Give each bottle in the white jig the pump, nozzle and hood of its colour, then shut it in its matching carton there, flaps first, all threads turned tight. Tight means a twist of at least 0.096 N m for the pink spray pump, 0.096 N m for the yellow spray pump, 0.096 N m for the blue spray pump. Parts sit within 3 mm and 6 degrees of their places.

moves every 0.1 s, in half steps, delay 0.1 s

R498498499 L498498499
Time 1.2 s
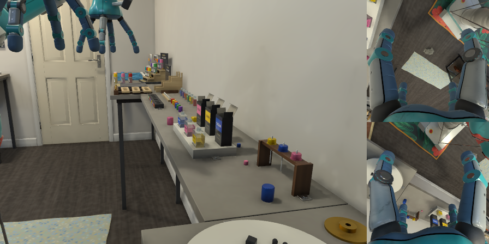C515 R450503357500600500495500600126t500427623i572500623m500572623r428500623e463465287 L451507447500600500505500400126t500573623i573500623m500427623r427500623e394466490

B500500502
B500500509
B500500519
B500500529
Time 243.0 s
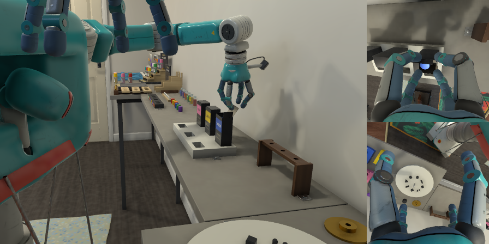C515 R478503325500600500515500599126t500427623i572500623m500572623r428500623e466468256 L539545464508596526584507446034t500524623i523500623m500476623r477500623e481496499

L499516487521500505500e527496473
L500520500
L494514518
L490504535
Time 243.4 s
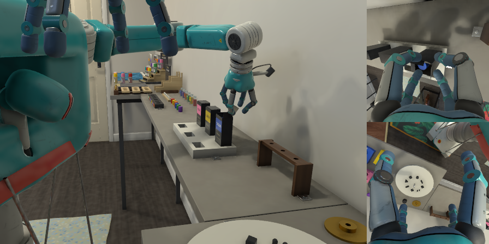C515 R478503325500600501515500599126t500427623i572500623m500572623r428500623e466468256 L539549461505591541583519448034t500524623i523500623m500477623r477500623e488496492

L490502537
L491502533497500498500
L494504523485500497500
L497502510472500494500
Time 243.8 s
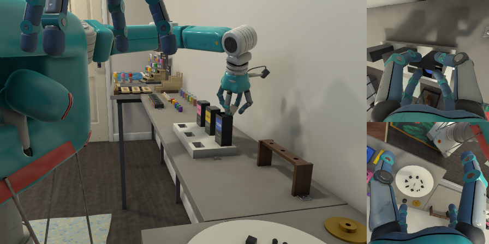C515 R478503325500600501515499599126t500427623i572500623m500572623r428500623e466468256 L538550468505591540583518448034t500524623i523500623m500477623r476500623e483495497

L498504503466500493500
L497502500464500491500
L499502502464500491500
L498502503466500493500
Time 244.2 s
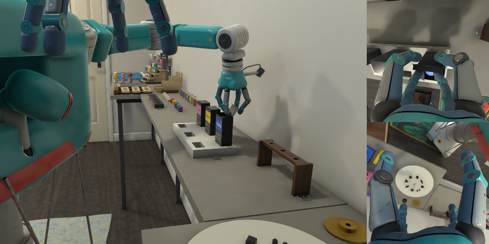C515 R478503326500600501515499599126t500427623i572500623m500572623r428500623e466468256 L537551469510598519584502445034t500524623i523500623m500477623r476500623e475494503

L499500502479500495500
hold
hold
hold
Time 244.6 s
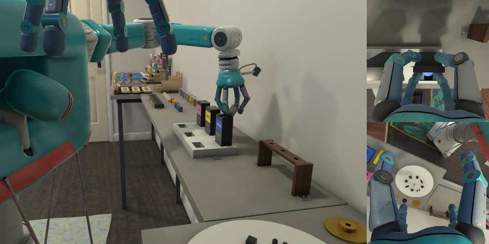C515 R478503326500600501515500599126t500427623i572500623m500572623r428500623e466468256 L538552469514599503584490446034t500524623i523500623m500477623r476500623e469493506

hold
hold
L496498502
hold
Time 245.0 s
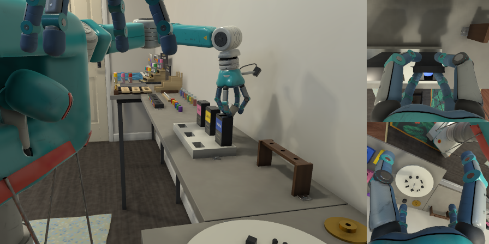C515 R478503326500600501515500599126t500427623i572500623m500572623r428500623e466468256 L538552469514599503584490446034t500524623i523500623m500477623r476500623e470493506

hold
hold
L487498498
L475498494
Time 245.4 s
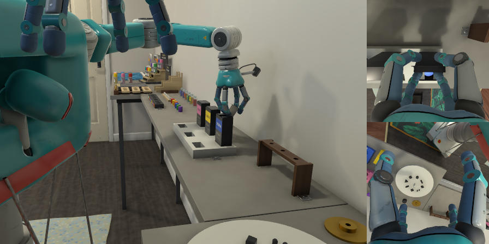C515 R478503326500600501515500599126t500427623i572500623m500572623r428500623e466468256 L537552469514599503584490446034t500524623i523500623m500477623r476500623e469493506

L469498495502500494500m500499500
L471498496502500487500
L474498496502500487500
L474498496503500490500
